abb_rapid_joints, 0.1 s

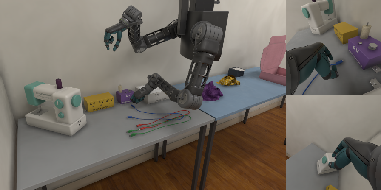R joints 66 0 -54 101 28 -91 41, 519 146 1260, 22 13 -97, 84 48 25, 10, tips 15 29 125, 15 65 125, 6 44 75, -10 41 66. L joints 14 18 -71 107 -21 -81 107, 373 -45 845, 16 -34 -93, -90 -43 0, 12, tips 17 -28 107, 17 -66 108, 6 -43 74, -10 -40 66. Torso joints 458. Base. Camera 457 1187 1443, -9 -91 -40, -100 10 1
T_ROB_R: MoveAbsJ [66.3,0.2,-53.6,100.8,28.2,-91.2,40.9], vmax, fine, tool0;
T_ROB_R: g_MoveTo 10.4;
T_ROB_R: Set_thumb [15.1,28.8,124.5];
T_ROB_R: Set_index [15.2,64.8,125.4];
T_ROB_R: Set_middle [6.1,43.7,74.8];
T_ROB_R: Set_ring [-10.1,40.5,66.0];
T_ROB_L: MoveAbsJ [14.1,18.1,-71.5,106.9,-21.3,-80.8,107.5], vmax, fine, tool0;
T_ROB_L: g_MoveTo 12.1;
T_ROB_L: Set_thumb [17.1,-27.6,106.7];
T_ROB_L: Set_index [17.5,-66.2,107.8];
T_ROB_L: Set_middle [6.5,-43.4,73.7];
T_ROB_L: Set_ring [-9.6,-40.1,65.9];
Set_torso [457.8];
Set_base [0.0,0.0,0.0];

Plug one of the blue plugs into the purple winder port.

T_ROB_R: g_MoveTo 10.3;
T_ROB_R: Set_thumb [15.2,28.7,124.5];
T_ROB_R: Set_index [15.0,65.1,125.5];
T_ROB_R: Set_ring [-10.1,40.6,66.0];
T_ROB_L: MoveAbsJ [13.8,18.4,-71.6,107.6,-21.4,-81.3,107.4], vmax, fine, tool0;
T_ROB_L: g_MoveTo 11.7;
T_ROB_L: Set_thumb [17.1,-27.7,106.7];
T_ROB_L: Set_index [17.4,-66.0,107.8];
T_ROB_L: Set_middle [5.7,-43.2,73.1];
T_ROB_L: Set_ring [-9.6,-40.1,66.1];
